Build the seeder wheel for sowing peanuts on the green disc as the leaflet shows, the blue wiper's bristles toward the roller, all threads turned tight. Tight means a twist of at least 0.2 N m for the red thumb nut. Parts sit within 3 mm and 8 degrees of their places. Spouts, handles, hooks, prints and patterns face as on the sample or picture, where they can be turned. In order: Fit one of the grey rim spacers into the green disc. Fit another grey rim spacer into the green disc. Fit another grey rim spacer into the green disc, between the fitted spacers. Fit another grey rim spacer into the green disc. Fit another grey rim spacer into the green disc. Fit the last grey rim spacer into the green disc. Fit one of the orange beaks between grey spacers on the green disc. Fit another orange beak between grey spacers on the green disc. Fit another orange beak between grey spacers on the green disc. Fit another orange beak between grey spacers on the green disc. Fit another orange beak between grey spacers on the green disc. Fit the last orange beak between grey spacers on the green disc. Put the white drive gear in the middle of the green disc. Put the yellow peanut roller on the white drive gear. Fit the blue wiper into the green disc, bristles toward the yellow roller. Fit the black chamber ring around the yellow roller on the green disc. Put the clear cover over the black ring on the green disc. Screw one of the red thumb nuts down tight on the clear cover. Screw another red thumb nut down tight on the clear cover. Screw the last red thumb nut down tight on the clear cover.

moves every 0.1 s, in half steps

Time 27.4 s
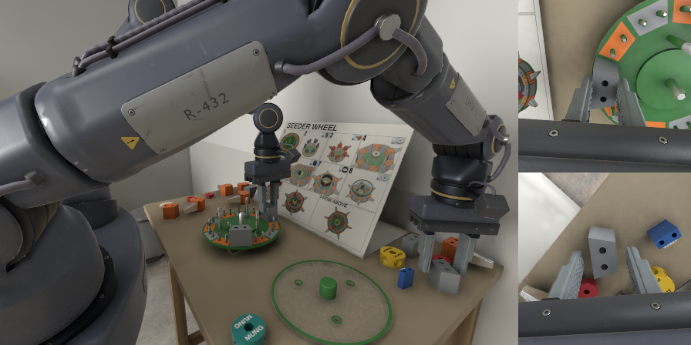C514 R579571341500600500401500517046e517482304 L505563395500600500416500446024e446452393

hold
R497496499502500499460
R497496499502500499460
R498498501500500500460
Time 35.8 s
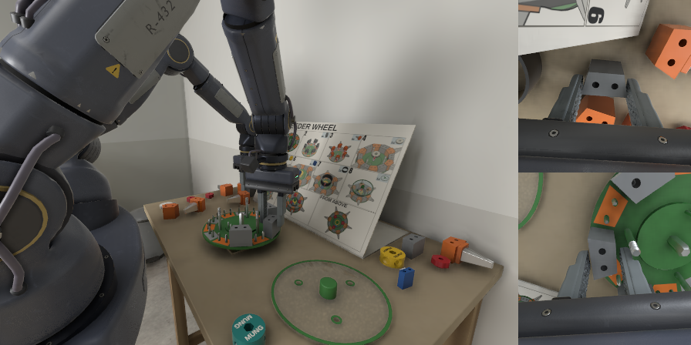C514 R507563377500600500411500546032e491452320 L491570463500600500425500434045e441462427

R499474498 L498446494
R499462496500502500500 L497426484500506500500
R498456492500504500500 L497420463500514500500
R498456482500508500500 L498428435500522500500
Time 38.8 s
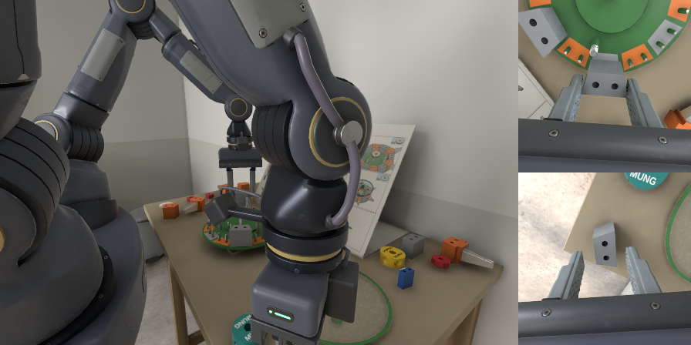C514 R508563295500600500542500591045e469439279 L488557406500600500400500496045e431444405

hold
L498502501
L498506501
L498510501
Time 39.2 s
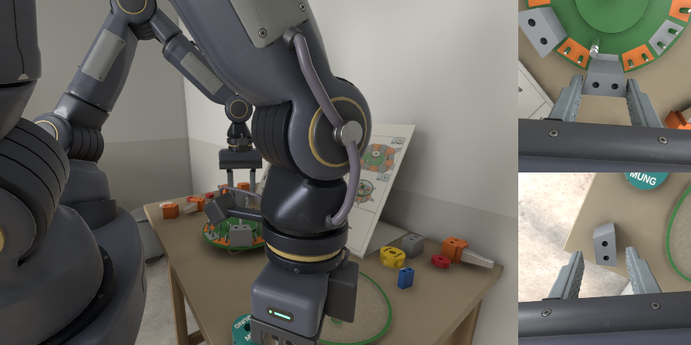C514 R508563295500600500542500591045e469439279 L488558406500600500400500496045e432444405

R498500501 L497512499
R498504501 L497512499
R498512501 L498514501
R498524501 L498516501e509508508
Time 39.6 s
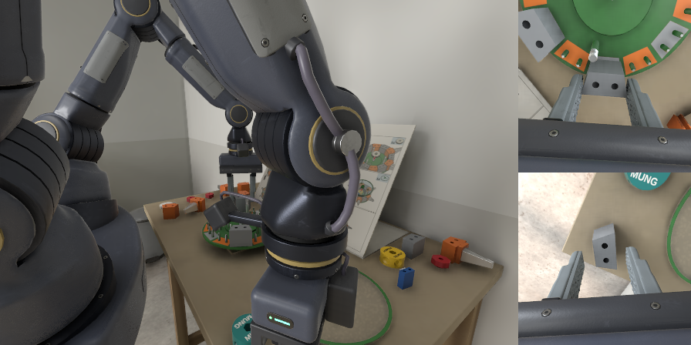C514 R508565295500600500542500591045e470439280 L488561406500600500400500496045e433445405

R500532500 L498518501
R498526501 L497512499
R498516501 L497506499
hold
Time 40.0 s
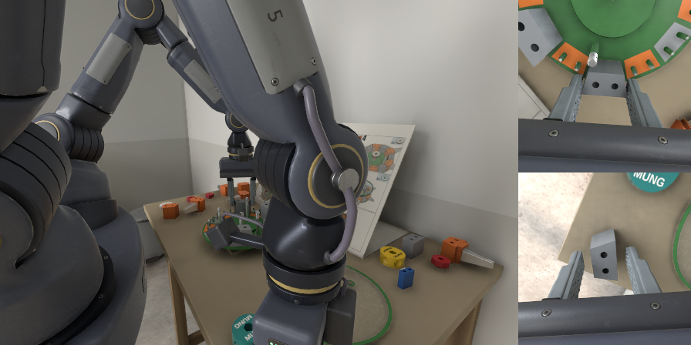C514 R509571295500600500542500591045e476441283 L488563406500600500400500496045e435447406

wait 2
R498498501500500500460
R498500501500500500460
R498500501500500500460
hold
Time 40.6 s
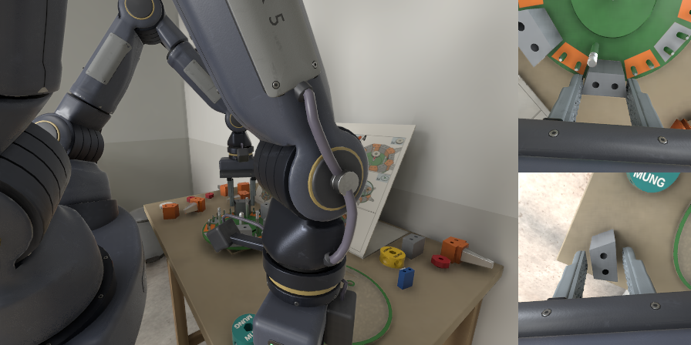C514 R509571295500600500542500591030e477441283 L488563406500600500400500496045e435447406

R497498499500500500462
hold
R498498501
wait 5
L496502501500500500510
L496502501500500500508
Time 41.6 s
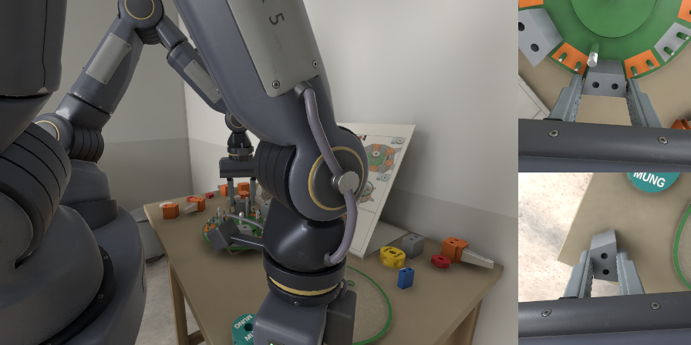C514 R509571295500600500542500591024e477441283 L488563406500600500400500496045e435446406

hold
hold
hold
hold
R498494501 L500496500
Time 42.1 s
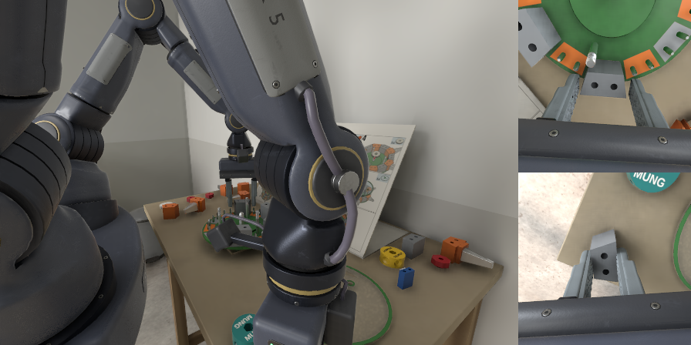C514 R509571295500600500542500591024e477441283 L487564406500600500400500496053e435447406

R498484501 L500492500
R495466510500494500500 L497482499
R487444525500488500500 L496468499
R476430550500478500500 L489458506500502500500
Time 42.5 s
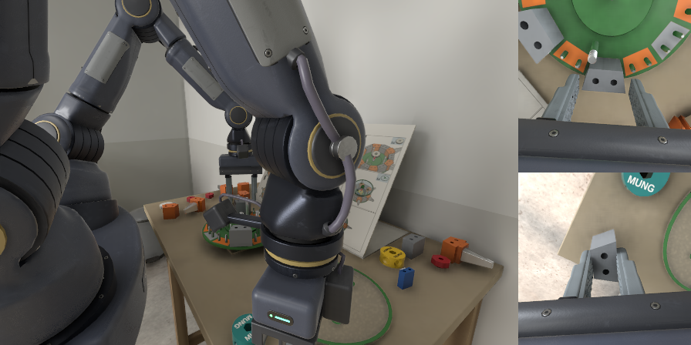C514 R508564297500600500538500592024e469439280 L487560406500600500400500496053e433445405

R466422578500466500500 L479454513500506500500
R460420599500456500500 L457462524500512500500
R454420607500452500500 L431476539500520500500
R452426614500450500500 L408488555500528500496
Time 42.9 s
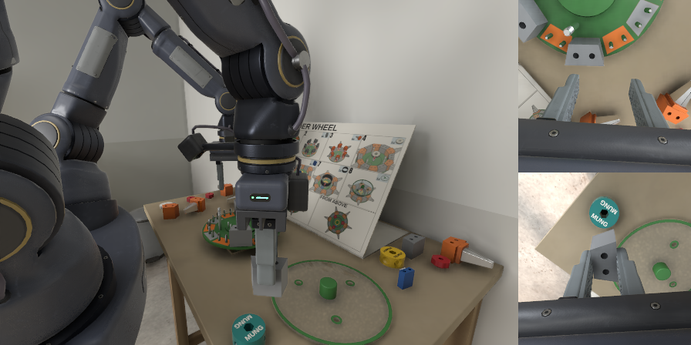C514 R501547316500600500510500600024e458436276 L479553411500600500400500505053e421441409

R451438616501450502500 L394496563500532500500
R452458618501448502500 L389498565500534500500
R450478619501448502500 L387500566500534500500
R451494615503450501500 L399502558501530502500
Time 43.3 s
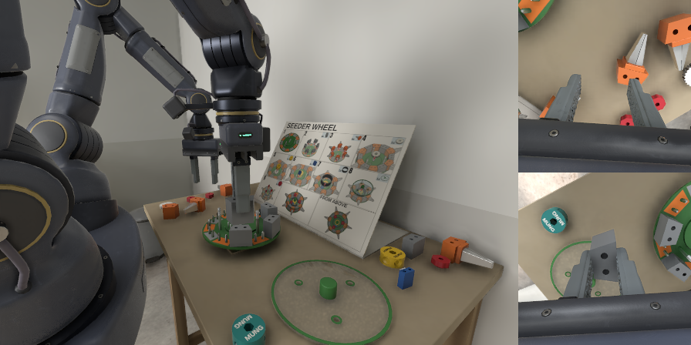C514 R491538342500600499472501596024e462436283 L456552426501600500404501529049e402438415

R452500612503450501500 L417504548501526502500
R452502614500448500500 L438506535501520502500
R454502613500448500500 L466506517500510500500
R454508611503450501500 L485504507500504500500
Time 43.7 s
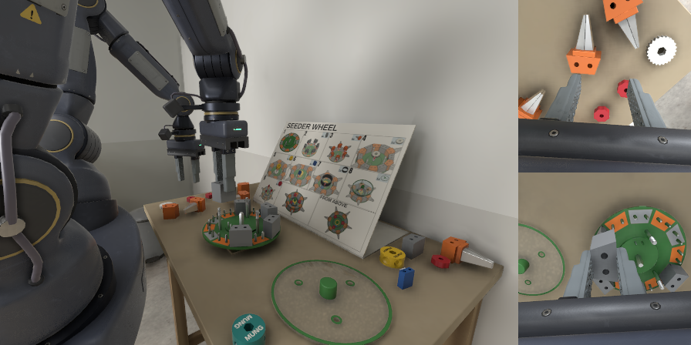C514 R482538366500600499439501579024e470437301 L443553434500600500409501542049e393437416

R452520614503450501500e530528600
R457536602502454499500e526534601
R464554585502460499500
R472564564502470499500
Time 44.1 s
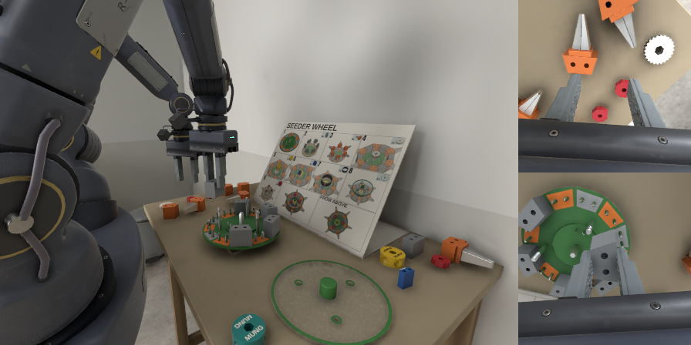C514 R473545388500600499415500553024e476444323 L443554434500600500410500543049e393437416

R484562536502484499500 L499500498
R493550517502492499500
R499530504
R501514497
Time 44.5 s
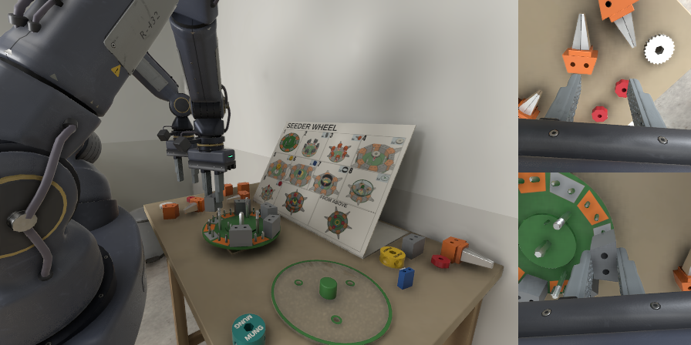C514 R471556394500600500411500546024e477449333 L443554434500600500410500543049e393437416

hold
hold
R499498498
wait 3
R501498496 L501498496
hold
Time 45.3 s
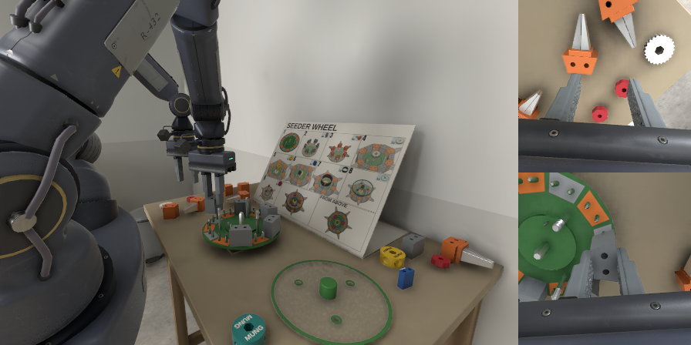C514 R471557394500600500411500546024e477449333 L443554434500600500410500543049e393437416

hold
hold
R499502498
R499506498
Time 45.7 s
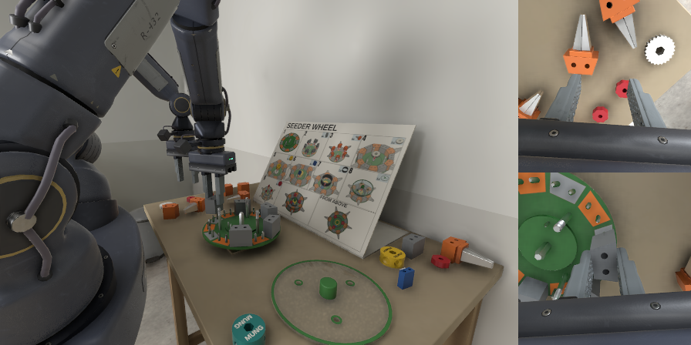C514 R471557394500600500411500546024e477449333 L443554434500600500410500543049e393437416

R499510496
R499512496
R499514498
R499514498
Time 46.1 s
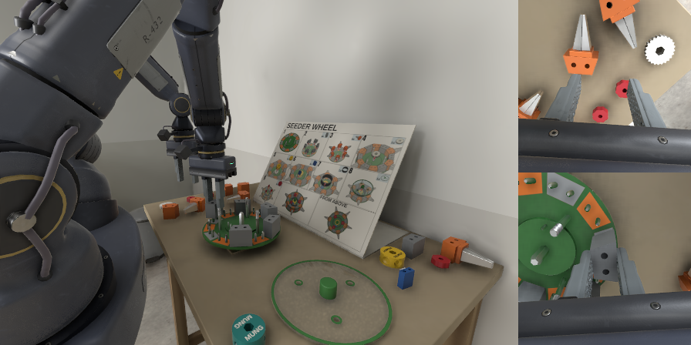C514 R471560394500600500411500547024e478450334 L443554434500600500410500543049e393437416

R499514498
R499516498
R499514498
R499508498
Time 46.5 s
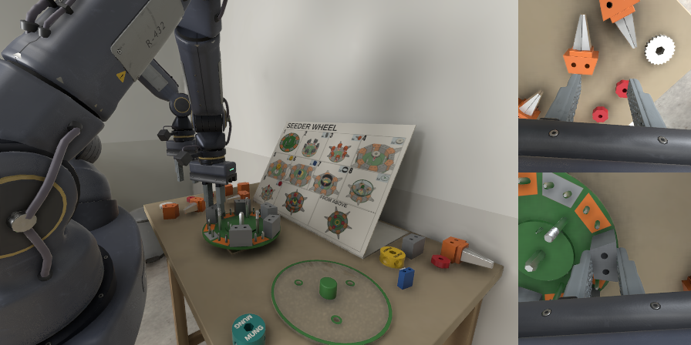C514 R471563394500600500411500546024e478451336 L443554434500600500410500543049e393437416

hold
hold
R499502496500500500510
R499502496500500500508
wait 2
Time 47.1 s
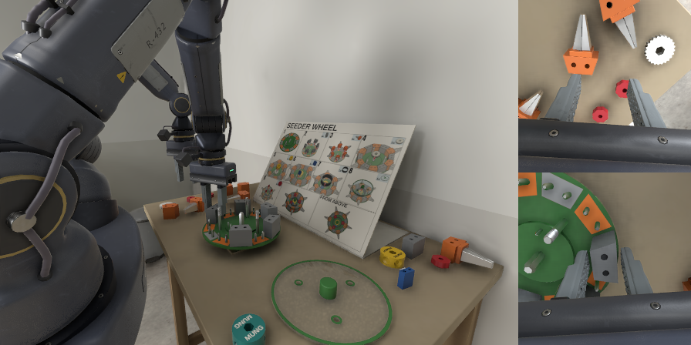C514 R471564394500600500411500546034e478452337 L443554434500600500410500543049e393437416

hold
R499498498
R499496498
R499494498
R499484498
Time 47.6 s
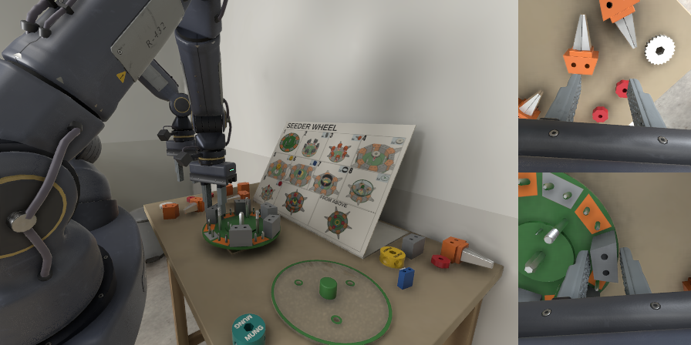C514 R471563394500600500411500546032e478452336 L443554434500600500410500543049e393437416

R499472498
R504462494500498500500
R511458488500494500500
R529462474500488500500
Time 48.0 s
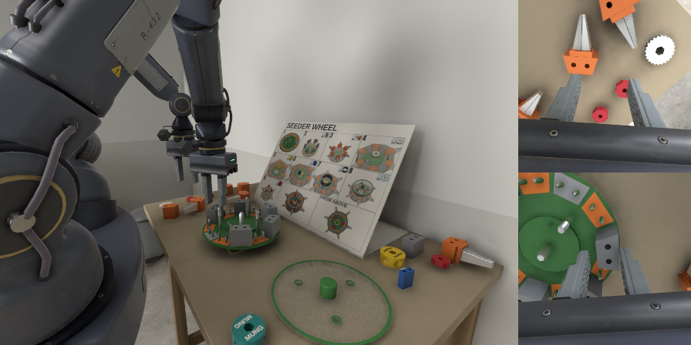C514 R472556393500600500411500545032e478449332 L443554434500600500410500543049e393437416

R552474458500482500500
R572484443502474499500
R587492430502468499500
R594498426504466499500
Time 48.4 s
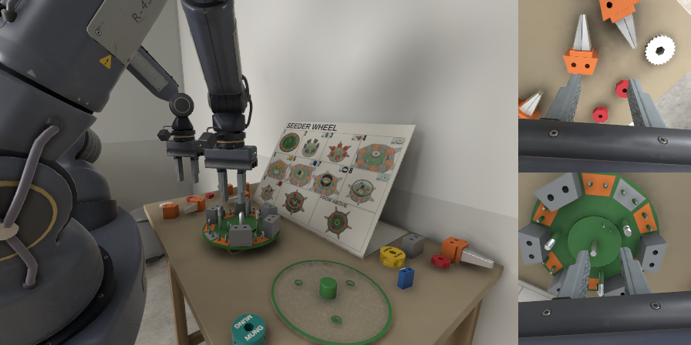C514 R486552381500600501404500528032e483447318 L443554434500600500410500543049e393437416

R596500425506464500500
R595500423508464499500
R594498426510464499500
R594498426510464499500
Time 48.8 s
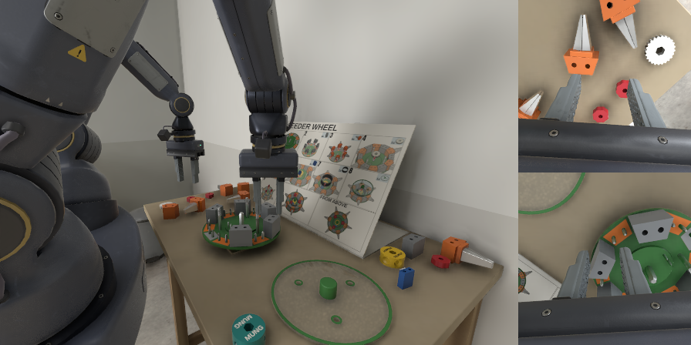C514 R507552365499600507400499502032e489447301 L443554434500600500410500543049e393437416

R596498427513464500500
R595500430511464501500
R602500432511462501500
R613504445511462503500
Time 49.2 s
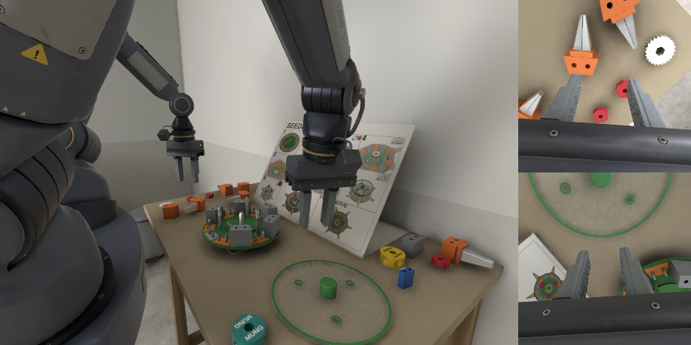C514 R527552350496599515403500475032e493451287 L443554434500600500410500543049e393437416

R631510464511464503500e567568474
R640520491509468501524e583588503
R638530517507474502500
R625534542504482501500
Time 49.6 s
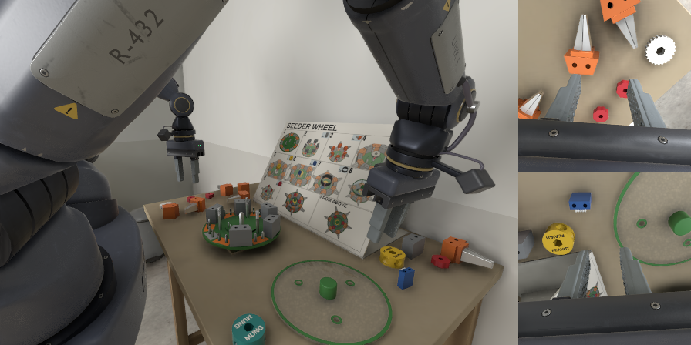C514 R556556346489597520411500454032e509469286 L443554434500600500410500543049e393437416

R609530560502490499500
R592524569502494499500
R569516566
R552512557499500498500
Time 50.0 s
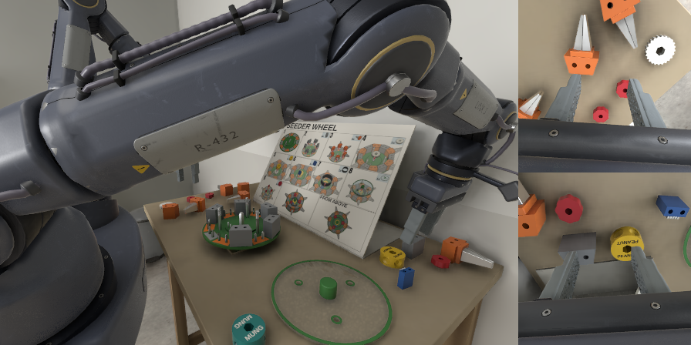C514 R577562358487597521414499449056e520490304 L443554434500600500410500543049e393437416

R529506537
R512502519
hold
R499498503
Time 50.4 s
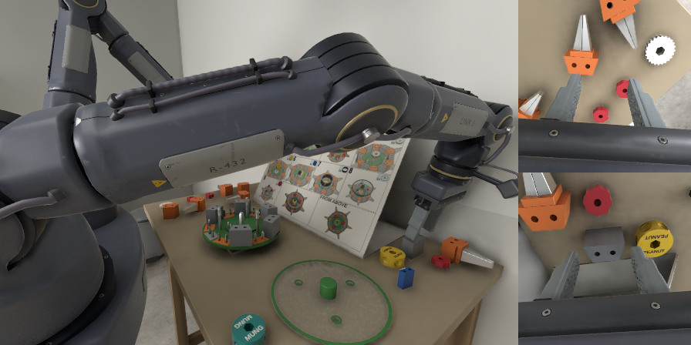C514 R582563363487597521414500449056e521498313 L443554434500600500410500543049e393437416

hold
hold
hold
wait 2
R496498501
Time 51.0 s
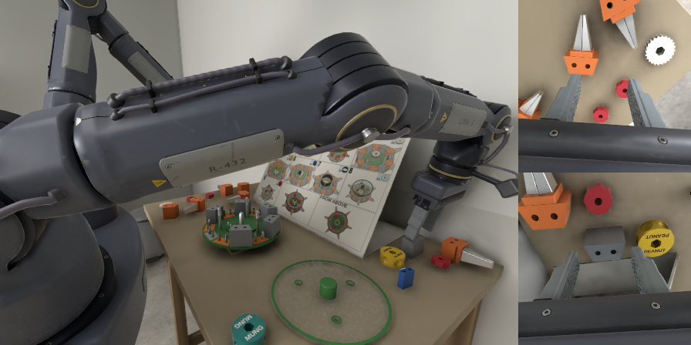C514 R582563363488597521414500449056e521497313 L443554434500600500410500543049e393437416

hold
hold
hold
R499500498500500500497
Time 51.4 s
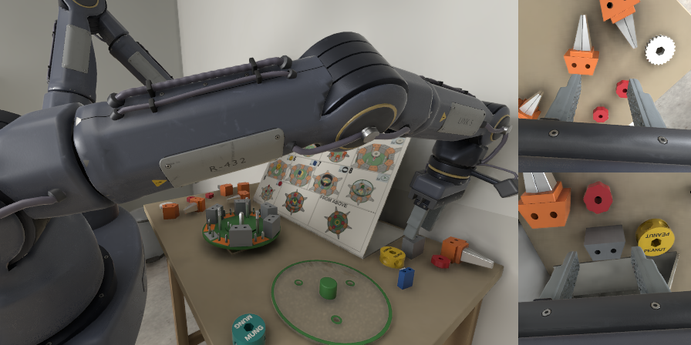C514 R582563363488597521414500449056e521497313 L443554434500600500410500543049e393437416

R497504499
R497516499500498500500
R497524497
R497530499
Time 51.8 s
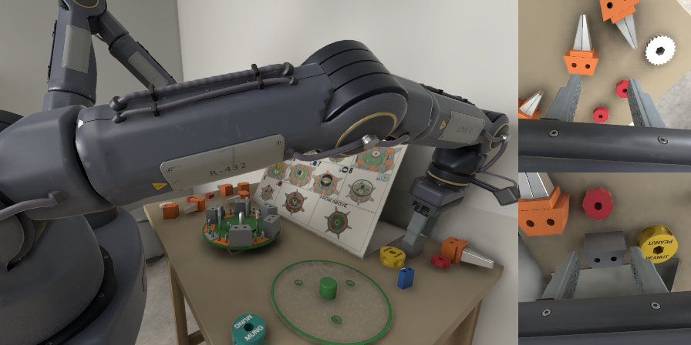C514 R582567363487597521414500449053e521499313 L443554434500600500410500543049e393437416

R497526499
R497520499
R497510499
hold
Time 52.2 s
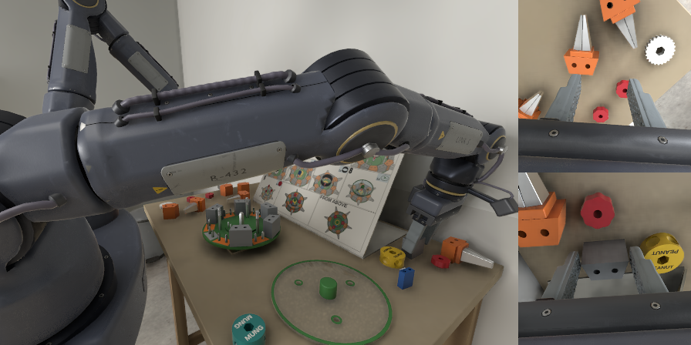C514 R582571363487597521414500449053e521501313 L443554434500600500410500543049e393437416

hold
R497498499500500500460
R497498499500500500460
R497498499500500500460
hold
R499498498500500500490
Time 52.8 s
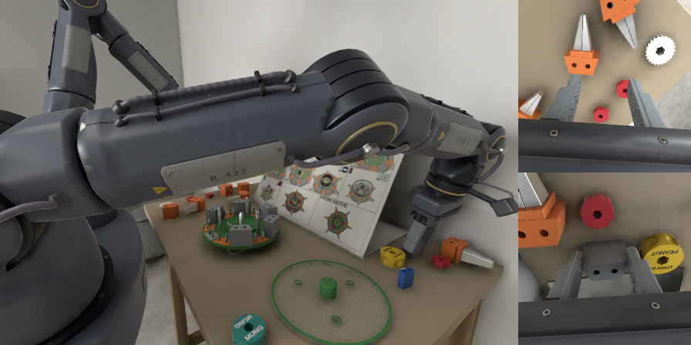C514 R582571363487597521414500449045e521501313 L443554434500600500410500543049e393437416

R499498498500500500490
R498498501500500500490
hold
hold
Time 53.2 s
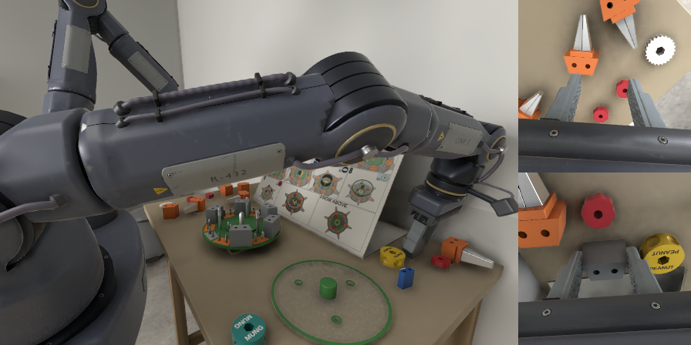C514 R582571363487597520414499449045e521502314 L443554434500600500410500543049e393437416

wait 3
R497494499 L502506493
R497488499 L507516483
R495476497 L517532469
R487464494502504499500 L525542459
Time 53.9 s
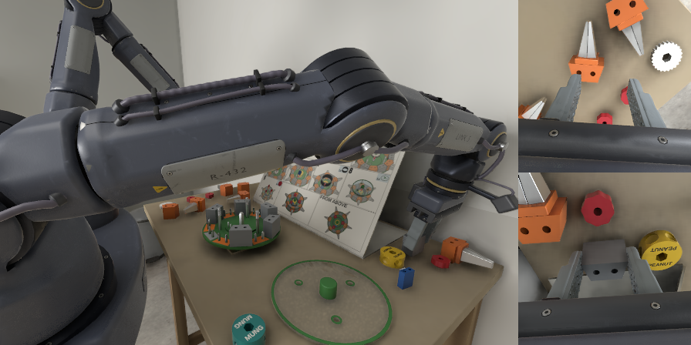C514 R581569363487597520414499449045e521500313 L445558431500600500410500543049e398438417

R471452482502512499500 L520536464
R450448470500518500500 L512522477
R430446459500524500500 L503508489
R418452455500530500500 L501502496
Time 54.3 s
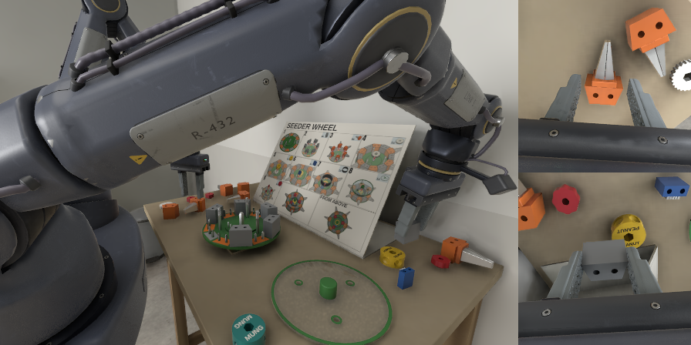C514 R572559358491597522408501460045e517481300 L448563425500600500410500543049e406439417

R404456451500534500500
R392462451501538502500e431406430
R383468449499542503500
R377480457499544503500
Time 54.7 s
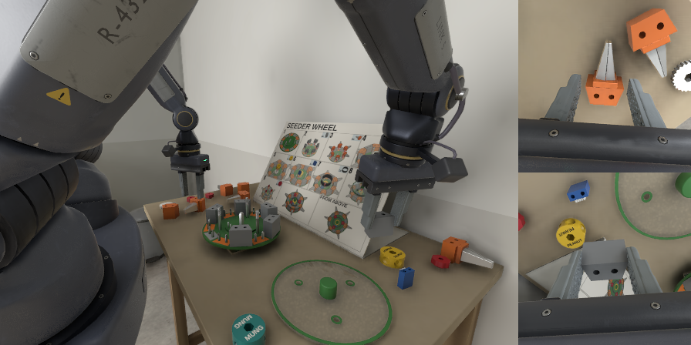C514 R551551348498597524401501487045e501459284 L448563425500600500410500543049e406439417

R377490470501546502500
R379498482501546502500
R384500493499544503500
R383500508499544503500
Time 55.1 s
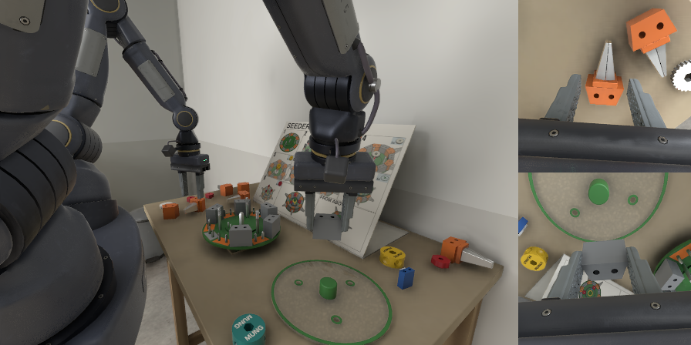C514 R525550344506597524402501521045e483445281 L448563425500600500410500543049e406439417

R385498520501546502500
R385498535500546500500
R386498545500546500500
R388500557501546502500
